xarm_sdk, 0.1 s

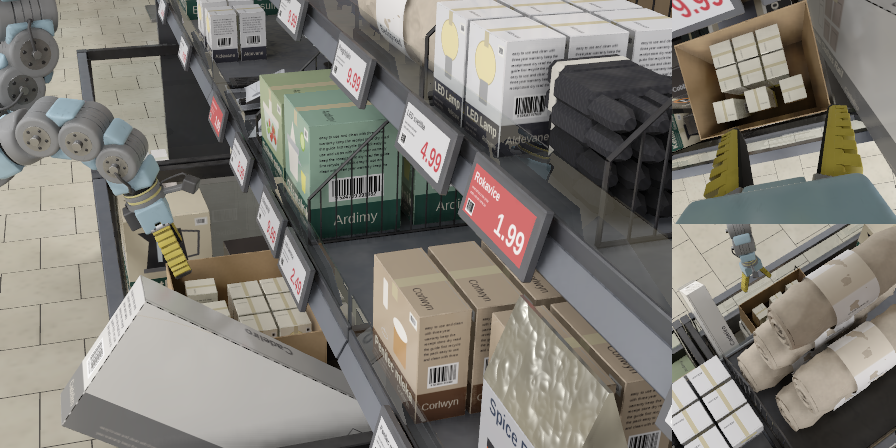R 364 -281 1082, 36 4 -93, 11 -99 0, 92. Base. Camera 387 -1797 1863, 15 89 -43, 99 -17 0
arm.set_servo_cartesian([364.1, -280.8, 1082.4, -179.8, -21.0, 6.1])
arm.set_gripper_position(849)
base.move(0.0, 0.0, 0.0)

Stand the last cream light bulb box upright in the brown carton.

finish()
